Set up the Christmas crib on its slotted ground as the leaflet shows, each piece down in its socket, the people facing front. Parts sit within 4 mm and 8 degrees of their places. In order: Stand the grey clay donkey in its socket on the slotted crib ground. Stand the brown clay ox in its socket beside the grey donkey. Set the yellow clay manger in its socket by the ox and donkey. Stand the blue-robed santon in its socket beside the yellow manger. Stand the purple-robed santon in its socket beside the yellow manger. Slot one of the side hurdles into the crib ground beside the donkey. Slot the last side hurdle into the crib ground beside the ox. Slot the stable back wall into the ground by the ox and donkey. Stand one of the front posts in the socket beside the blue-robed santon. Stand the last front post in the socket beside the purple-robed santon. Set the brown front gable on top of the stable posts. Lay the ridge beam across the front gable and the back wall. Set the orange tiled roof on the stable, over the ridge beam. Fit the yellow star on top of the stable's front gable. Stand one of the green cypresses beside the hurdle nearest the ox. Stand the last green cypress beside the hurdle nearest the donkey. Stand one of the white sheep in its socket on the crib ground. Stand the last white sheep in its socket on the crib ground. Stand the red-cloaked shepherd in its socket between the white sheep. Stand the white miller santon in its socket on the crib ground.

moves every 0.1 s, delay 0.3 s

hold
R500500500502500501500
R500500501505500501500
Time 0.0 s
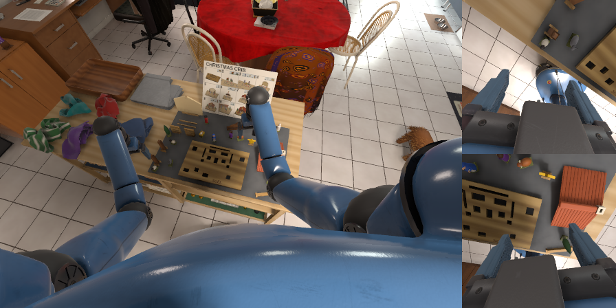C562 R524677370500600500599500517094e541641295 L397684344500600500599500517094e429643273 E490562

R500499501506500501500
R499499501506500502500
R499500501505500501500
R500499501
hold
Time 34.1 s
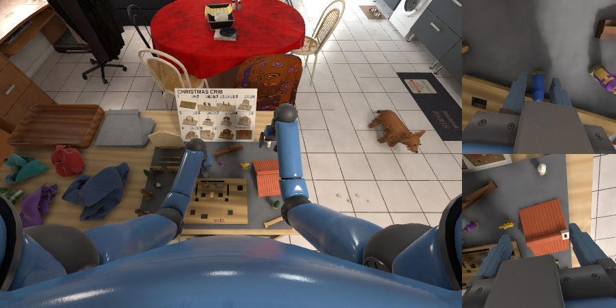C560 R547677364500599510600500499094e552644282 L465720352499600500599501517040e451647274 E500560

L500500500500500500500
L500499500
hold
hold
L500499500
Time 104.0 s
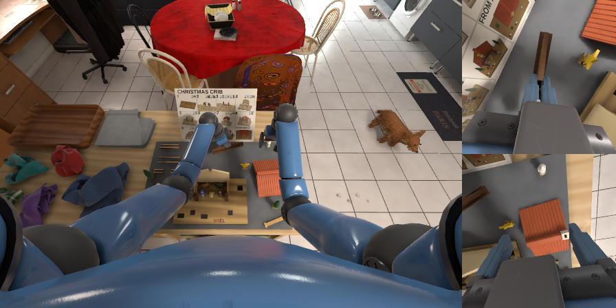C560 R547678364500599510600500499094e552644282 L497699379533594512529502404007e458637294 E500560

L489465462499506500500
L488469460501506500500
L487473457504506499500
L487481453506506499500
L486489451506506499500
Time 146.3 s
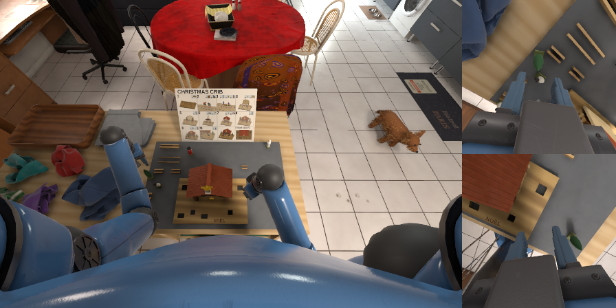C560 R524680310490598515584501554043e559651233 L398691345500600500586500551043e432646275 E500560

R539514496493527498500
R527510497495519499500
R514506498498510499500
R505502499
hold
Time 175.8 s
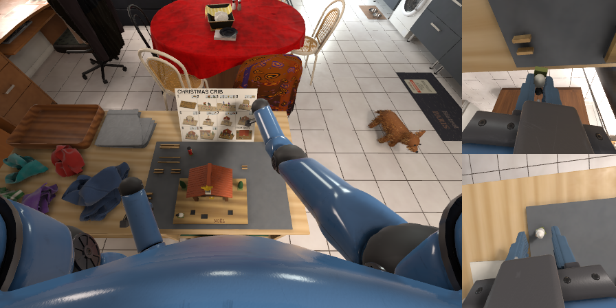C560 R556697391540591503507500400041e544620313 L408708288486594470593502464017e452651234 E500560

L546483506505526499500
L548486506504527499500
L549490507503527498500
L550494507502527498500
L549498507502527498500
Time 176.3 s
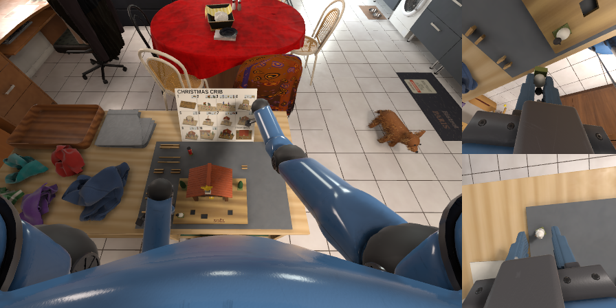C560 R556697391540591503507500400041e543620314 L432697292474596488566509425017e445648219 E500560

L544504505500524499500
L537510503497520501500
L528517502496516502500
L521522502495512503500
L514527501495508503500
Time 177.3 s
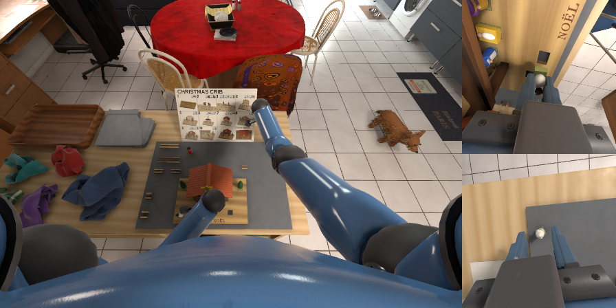C560 R556697391540591503507500400041e543620314 L468707295468595503500503400017e434650233 E500560

L500499500500500500500
hold
L500500500
L500501499
L500502499500500501500
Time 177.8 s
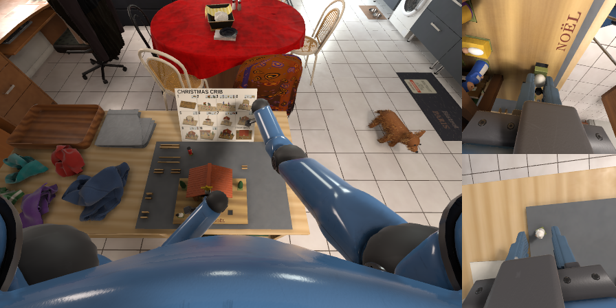C560 R556697391540591503507500400041e543620314 L469713295466594501499500400017e436651235 E500560

L500502499
L500503500
L500504500
L500504500
L500505500
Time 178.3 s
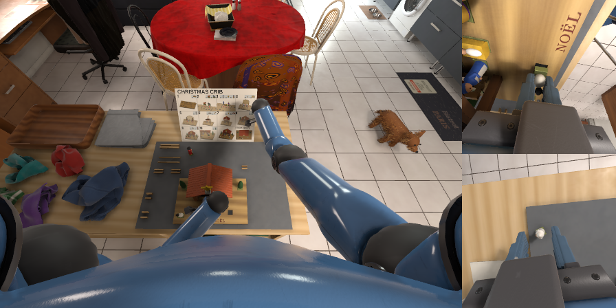C560 R556697391540591503507500400041e543620314 L468714295465594501499500400017e436651235 E500560

L500505500
L500505500
L500505499
hold
hold
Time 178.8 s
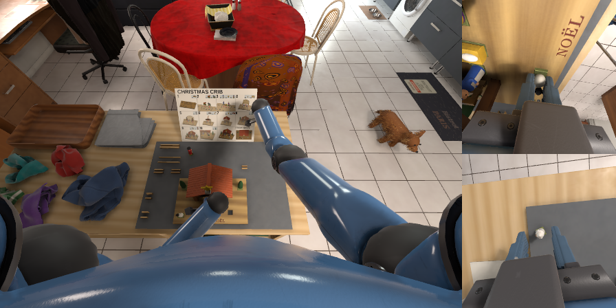C560 R556697391540591503507500400041e544620314 L468717295465594501499500400017e436651235 E500560

L500501500499501499510
L500501500499501499507
L500501500500500500500
hold
hold
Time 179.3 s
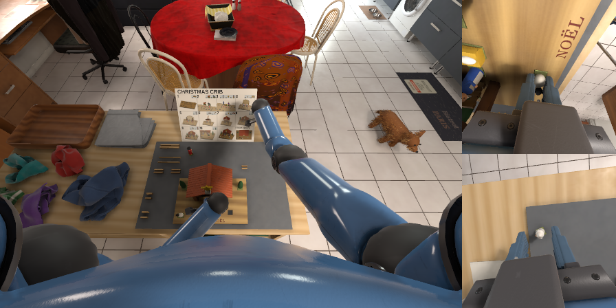C560 R556697391540591503507500400041e543620314 L468718295465594500499500400017e436651236 E500560

hold
L500498499
L500489500501500499500
L501477500503500498500
L502464501506500495500
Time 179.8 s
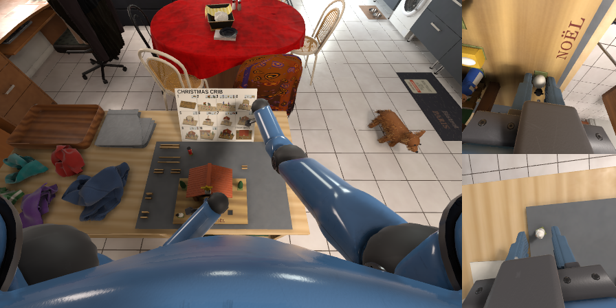C560 R556697391540592503507500400041e543620313 L468718295465594500499500400024e436651236 E500560

L502455502509500492516
L502449502510500491500
L501448503510499491500
L499453505509497492500
R500500500 L497459508507495492500
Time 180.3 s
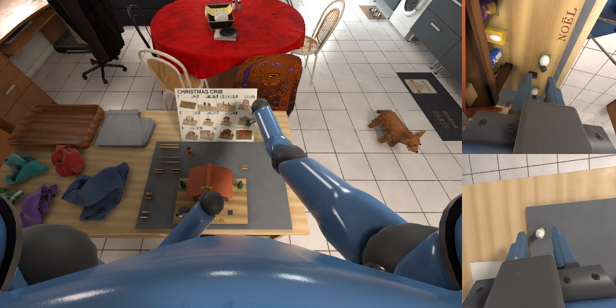C560 R556697391540592503507500400041e543620314 L469700296474596511499511401024e432649231 E500560

L493467513505490493500
L488476517504485493500
L485486521503482493500
L482494524502479492500
L477502530501473490500
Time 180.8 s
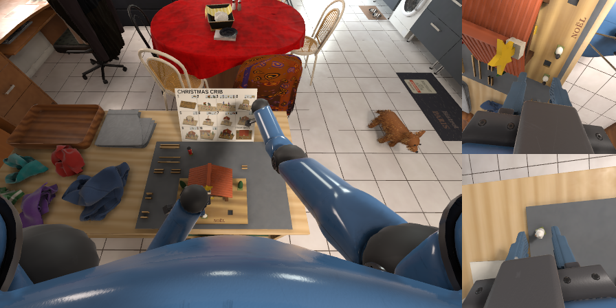C560 R556697391540591503507500400041e543620314 L467678300487597522514524404040e431648226 E500560

L473508536501468489500
L472511539500466489500
L472512541499464489500
L476513544499463489500
L482513546499463490500
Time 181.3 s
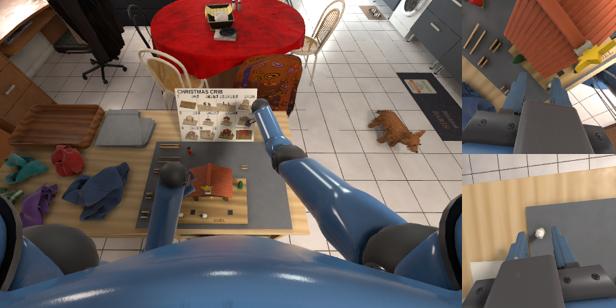C560 R556697391540592503507500400041e543620314 L455678317495598520562518424040e442651232 E500560

L489513548500463493500
L494512550502463495500
L499511551506463497500
L502511551509463499500
L504512550511463502500
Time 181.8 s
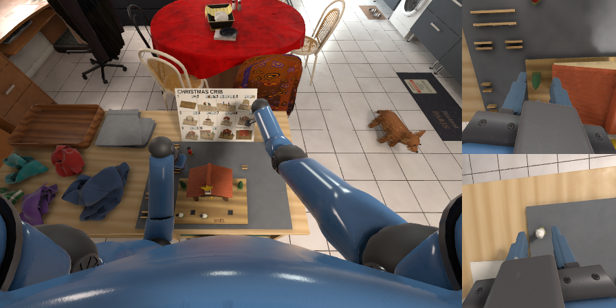C560 R556697391540591503507500400041e544620313 L445685342501599517599502484040e446652254 E500560

L504513549512464504500
L504517544511467505500
L503520537508472505500
L502521524505482504500
L502519512502491502500
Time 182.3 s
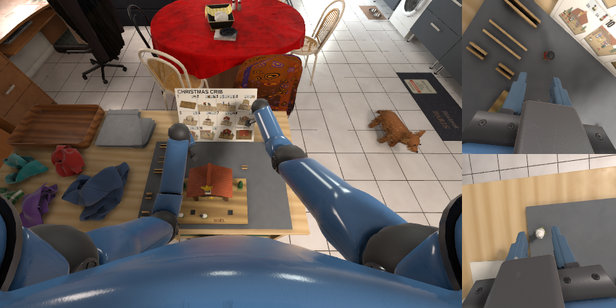C560 R556697391540591503507500400041e543620314 L446692370483594529586500552040e448648272 E500560

L502511504
L502503500
L501500499500500501500
hold
hold
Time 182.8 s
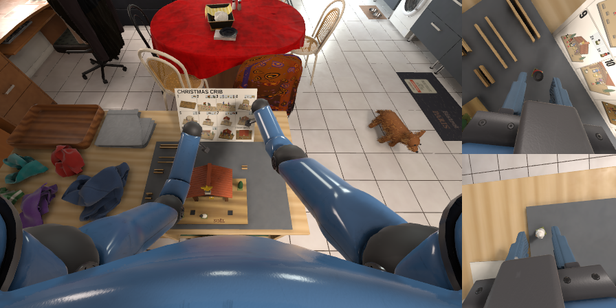C560 R556697391540591503507500400041e543620313 L446701379471591528570500571040e451644283 E500560

L501512500500501499500
L501524500
L500532500
L500534501501500500500
L500529501
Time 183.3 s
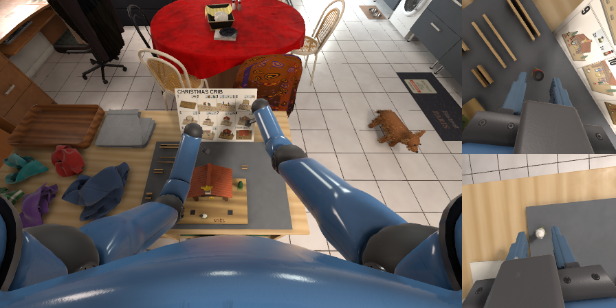C560 R556697391540592503507500400041e543620314 L446705379471592528571500571040e451644284 E500560

L500521500
L500510500
hold
L500500499
L500500499500500500460
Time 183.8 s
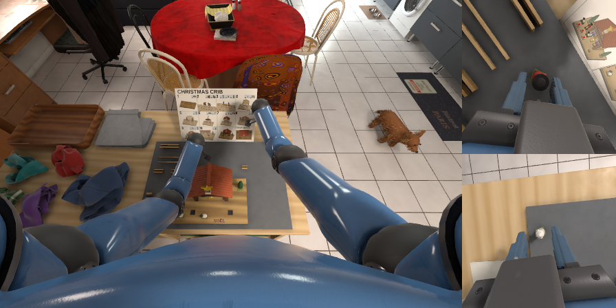C560 R556697391540592503507500400041e543620313 L446720380471591529571500571040e452642287 E500560

hold
hold
hold
hold
hold
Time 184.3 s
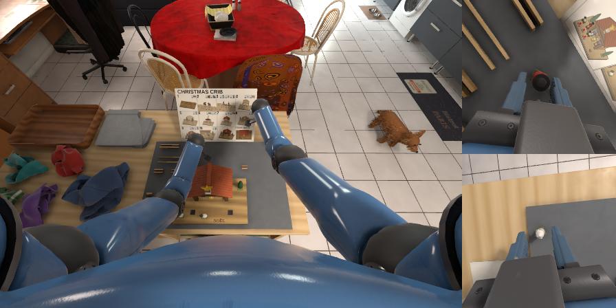C560 R556697391540591503507500400041e543620314 L446720380471591529571500571033e452642287 E500560

hold
L500494500
L500488500
L499483499
L499481499
L500488500
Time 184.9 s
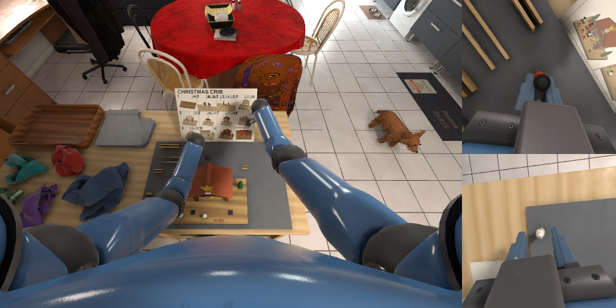C560 R556697391540591503507500400041e543620314 L446719380471591529571500571018e452642287 E500560

hold
hold
hold
L500487499500501500500
L500473498500502500500
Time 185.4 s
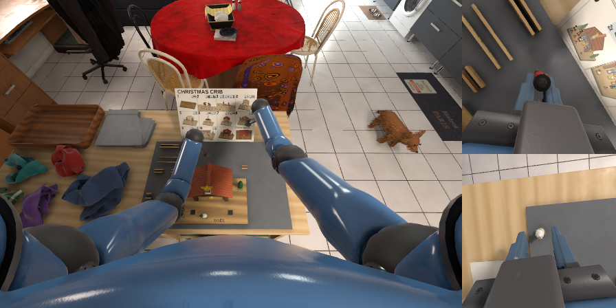C560 R556697391540591503507500400041e543620314 L446713380471591529571500571018e452643285 E500560

L500465493500505500500
L501461487500510500500
L502464480500516500500
L503470473500521500500
L504477466500526500500
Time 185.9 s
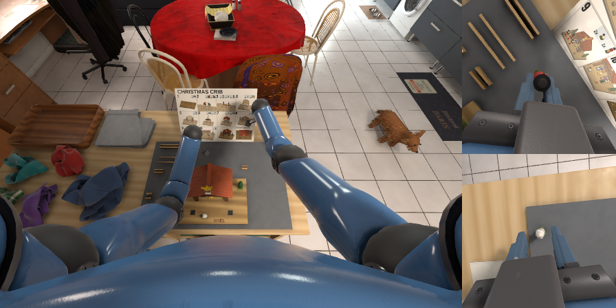C560 R556697391540592503507500400041e543620313 L446703378473591530574499568018e451645281 E500560

L504483460499531500500
L505487456499534501500
L506489454500536500500
L506490452500537500500
L506490451500538500500
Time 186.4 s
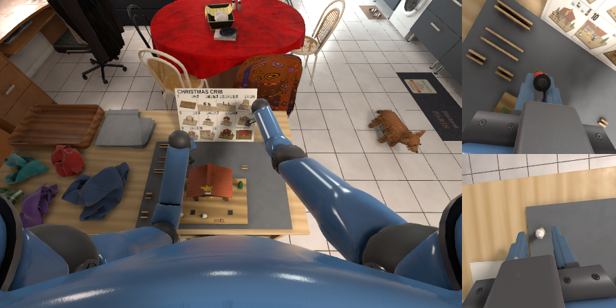C560 R556697391540592503507500400041e543620314 L448687362489591539595499530018e447651262 E500560

L506490450500538500500
L506490450500537500500
L506490450499537500500
L505491450499537500500
L504495453500534500500
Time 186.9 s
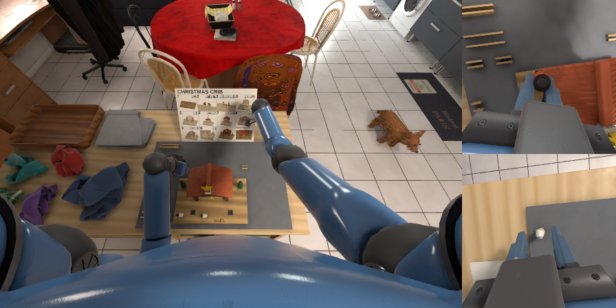C560 R556697391540592503507500400041e544620314 L451681336516591538592500461018e447651238 E500560

L504500458500531500500
L503508464499526500500
L503515471499521500500
L502522479500515500500
L501529486500510500500
